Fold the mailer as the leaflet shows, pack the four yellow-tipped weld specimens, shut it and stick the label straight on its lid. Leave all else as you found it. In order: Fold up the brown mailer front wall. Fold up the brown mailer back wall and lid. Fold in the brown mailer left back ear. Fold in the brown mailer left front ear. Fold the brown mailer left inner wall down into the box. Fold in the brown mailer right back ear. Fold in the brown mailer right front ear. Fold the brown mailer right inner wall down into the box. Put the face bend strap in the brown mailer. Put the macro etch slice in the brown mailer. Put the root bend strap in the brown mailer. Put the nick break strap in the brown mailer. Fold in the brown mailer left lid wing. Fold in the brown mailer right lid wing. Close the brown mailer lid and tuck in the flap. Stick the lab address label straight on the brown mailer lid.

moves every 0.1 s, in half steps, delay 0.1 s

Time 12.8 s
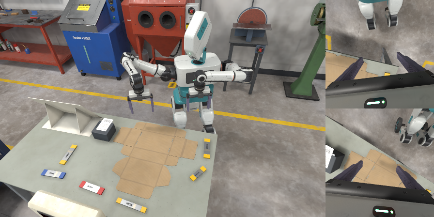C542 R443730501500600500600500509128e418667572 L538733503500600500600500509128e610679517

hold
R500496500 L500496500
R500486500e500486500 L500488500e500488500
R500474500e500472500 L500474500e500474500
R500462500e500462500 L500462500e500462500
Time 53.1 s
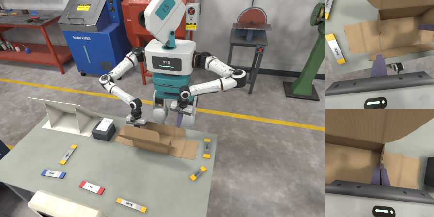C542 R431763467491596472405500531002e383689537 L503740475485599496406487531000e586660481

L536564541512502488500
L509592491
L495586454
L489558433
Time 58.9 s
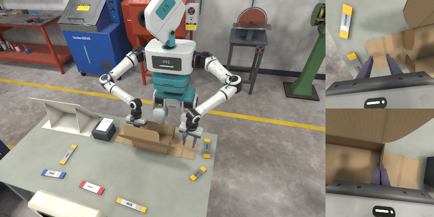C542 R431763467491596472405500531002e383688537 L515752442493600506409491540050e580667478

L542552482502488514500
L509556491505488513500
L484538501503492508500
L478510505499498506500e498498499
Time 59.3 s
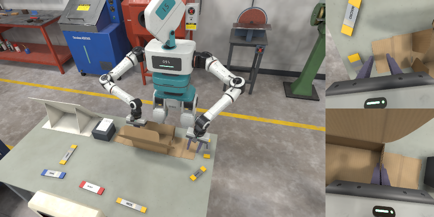C542 R431763467491596472405500531002e383688537 L521762440483598506407482531050e587672481

L475476506495498511500
L475454506491496515500
L470452508488496512500
L464460510484498501500
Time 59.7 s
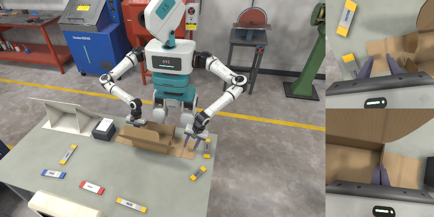C542 R431763467491596472405500531002e383688537 L516756442475597501408476531050e590670483

L462476511481498489500
L459492512481498480500
L459504512481498474500
L460508510483498474460
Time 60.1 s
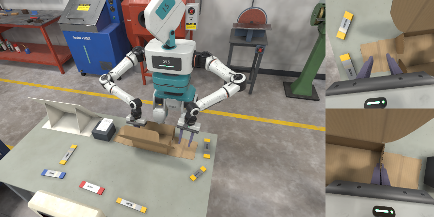C542 R431763467491596472405500531002e383688537 L508752445484598486406489532050e587666481

L481506502490500484460
L504504495498500495460
L516502494501500498462
L516500494
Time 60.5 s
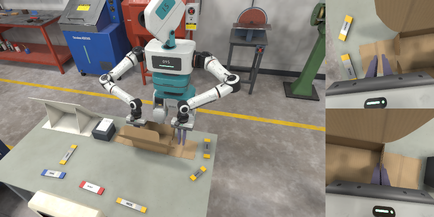C542 R431763467491596472405500531002e383688537 L505752445494598480405501532010e578665477

L514500493
L512500493
L509502495
L502496496
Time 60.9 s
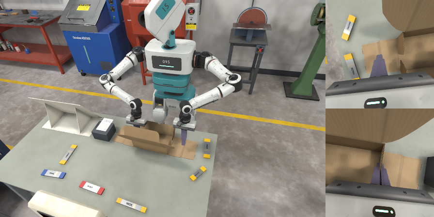C542 R431763467491596472405500531002e383688537 L508752444494598480405501532000e581665478

L494472499e497478501
Re503508499 L486446502e495468502
L474436508
L462440511
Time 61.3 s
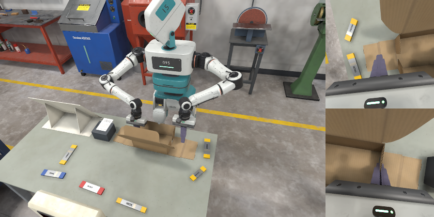C542 R431763467491596472405500531002e383689537 L506744445494598480405501532000e581661479

L451454515
L442462515
L442476515
L447486515
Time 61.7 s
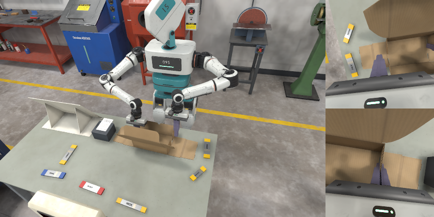C542 R431763467491596472405500531002e383688537 L495733449494598480405501532000e573656477

L462494511
L478498505
hold
hold
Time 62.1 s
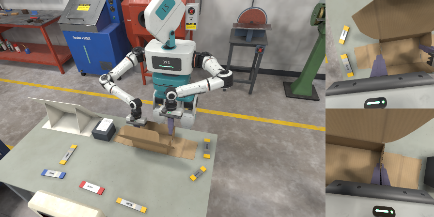C542 R431763467491596472405500531002e383688537 L489732451494598480405501532000e566655475

hold
hold
hold
L499504497
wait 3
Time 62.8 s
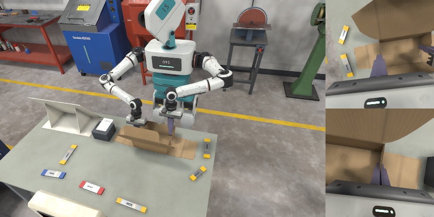C542 R431763467491596472405500531002e383688537 L489732451494598480405501532000e566655475

L525470490504500502540
L551444480508500502540
L580454471514500502540
L596480465522500501540e569500523
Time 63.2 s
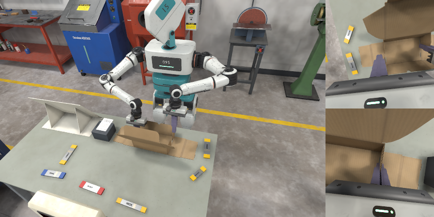C542 R431763467491596472405500531002e383688537 L496724448493598484405499532003e571653477

L605494465526502501536
L599500467523502502500
L574526473517500501500
L549552481
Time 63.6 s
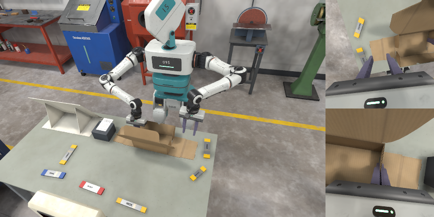C542 R431763467491596472405500531002e383688537 L518723441491600501406491532050e585655481

L525548490
L511528494
L503512495
hold
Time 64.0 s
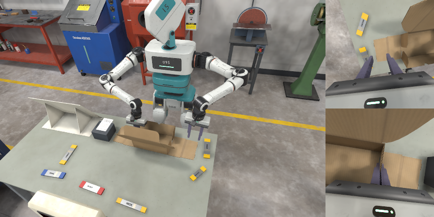C542 R431763467491596472405500531002e383688537 L523731440491600503406491532050e588659482

L499502497
hold
hold
L499502497502500501500
L498522499502502501500
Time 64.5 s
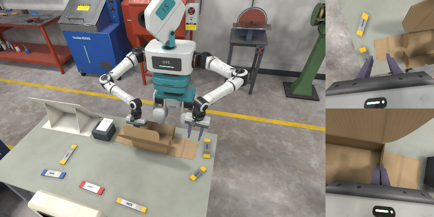C542 R431763467491596472405500531002e383688537 L523731439492600502406491532050e588659482

L498558499503506499500
L500584500503508499500
L500592500503508499500
L500592500501506498500e486528491
